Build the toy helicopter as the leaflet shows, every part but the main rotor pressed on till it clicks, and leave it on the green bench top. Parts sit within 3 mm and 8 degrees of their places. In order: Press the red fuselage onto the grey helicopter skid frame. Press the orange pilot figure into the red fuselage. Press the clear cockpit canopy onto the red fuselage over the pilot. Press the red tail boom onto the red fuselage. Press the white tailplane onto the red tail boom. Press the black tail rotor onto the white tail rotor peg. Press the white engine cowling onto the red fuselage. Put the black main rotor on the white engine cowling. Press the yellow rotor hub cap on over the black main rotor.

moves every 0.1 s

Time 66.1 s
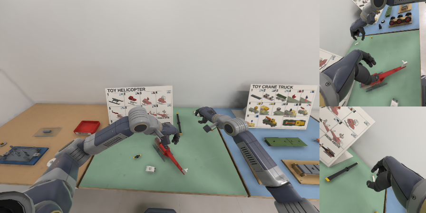C540 R559623365486589543474455586018t515524624i515570626m507544574r490540566l479539560e604614253 L511616316511598487421500439031t515476625i524430625m507430625r490460566l479461559e416602296

R505504510498515510500e484514504
R505504510499515510500e482514504
R505504510499516510500e482513505
R505505510499516511500
R505504510499515511500
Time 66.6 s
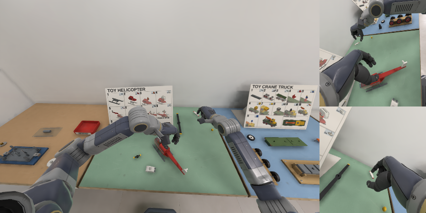C540 R562625371481587545510456589018t515524624i515570626m507544574r490540566l479539560e594622255 L511616315511598486421500439031t515476625i524430625m507430625r490460566l479461559e416602296

R505505510499515510500
R506505510499515510500
R506504510499514511500
R506505510499514511500
R506505511500515511500
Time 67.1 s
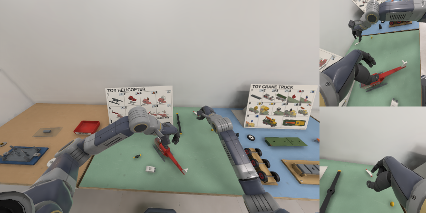C540 R565628377476584549542464583018t515524624i515570626m507544574r490540566l479539560e586625259 L511616315511598487421500439031t515476625i524430625m507430625r490460566l479461559e416602296

R505505511500515511500
R506506512500514511500
R507506513500514511500
R507505513500515511500e495497514
R507506514500515512500e495495514
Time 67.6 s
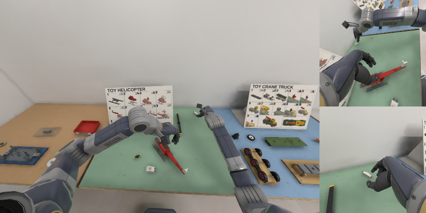C540 R569632385472578556570477567018t515524624i515570626m507544574r490540566l479539560e581626265 L511616315511598487421500439031t515476625i524430625m507430625r490460566l479461559e416602296

R508507515500514512500
R509508517500514511500
R510509519500514511500
R510508518500513510500
R508506515500510508500
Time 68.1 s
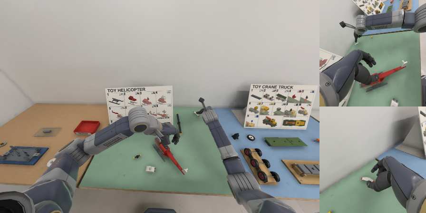C540 R574637396471573563588494547018t515524624i515570626m507544574r490540566l479539560e577622274 L511616315511598487421500439031t515476625i524430625m507430625r490460566l479461559e416602296

R505504510500506505500
hold
hold
hold
R500499499
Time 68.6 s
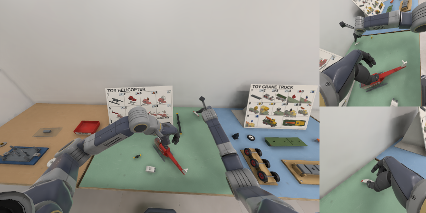C540 R575637398471572563590497544018t515524624i515570626m507544574r490540566l479539560e576621277 L511616315511598487421500439031t515476625i524430625m507430625r490460566l479461559e416602296

R499504501 Lt500490500i500508500m500508500
R496512504 Lt500487500i500512500m500512500
R494517506 Lt500494500i500509500m500508500
R495517506 Lt501489497i499505499m499505498r500500499
R497515504499500500500 Lt500498500i500503500m500502500r500501500
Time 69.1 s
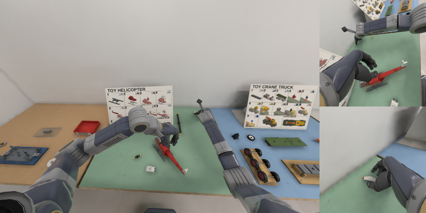C540 R573645400471572563590497544018t515524624i515570626m507544574r490540566l479539560e574620278 L511616315511598486421500439007t515463624i523441625m506441624r490460566l479461559e416602296

R498511502 Lt501489496i499505498m500505498r500500499l500500499
R499507501 Lt502480492i498510496m500510496r500500497l500500498
Lt500502500i500499500m500499500r500499500l500500501
Lt500498500i500501500m500501500r500500499l501500500
Lt501490496i499506498m499504498r500499498l500499498
